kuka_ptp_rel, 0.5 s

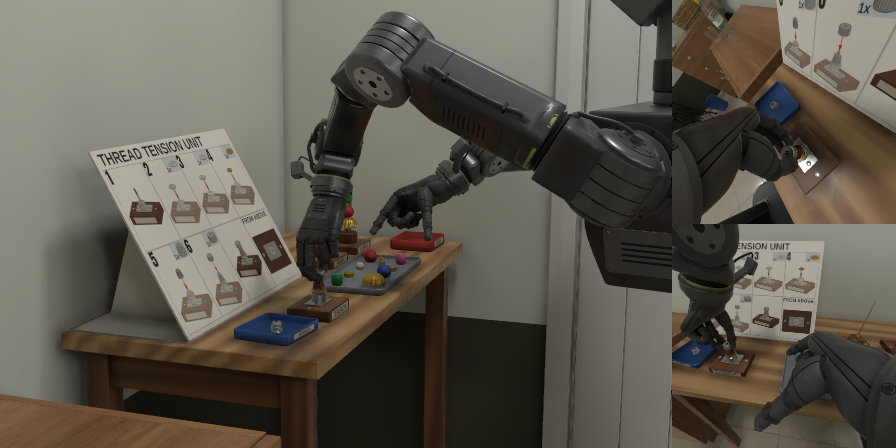R joints 83 49 -85 125 52 -51 99, 487 -23 110, -2 63 -78, 100 4 0, 61, tips 13 -11 103, 13 89 104, 5 37 63, -9 33 56, -18 33 50. L joints 121 13 -137 85 117 -78 149, 544 134 68, 3 -26 -97, 12 -96 26, 15, tips 12 -25 104, 20 -53 104, 5 -53 104, -8 -35 47, -18 -35 42. Torso joints 645. Base. Camera -281 1354 409, 54 -83 -18, -84 -54 0

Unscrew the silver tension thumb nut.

R: GRIP(60.7)
L: PTP_REL {A1 0.86, A2 1.66, A3 0.55, A4 3.39, A5 -4.55, A6 2.69, A7 -7.27}
L: GRIP(17.0)
L: SET_thumb({thumb_x -1.9, thumb_y 16.0, thumb_z 5.1})
L: SET_index({index_x 1.2, index_y -7.6, index_z 2.0})
L: SET_middle({middle_x 0.0, middle_y -6.6, middle_z 2.6})
L: SET_ring({ring_x 0.5, ring_y -0.9, ring_z -0.3})
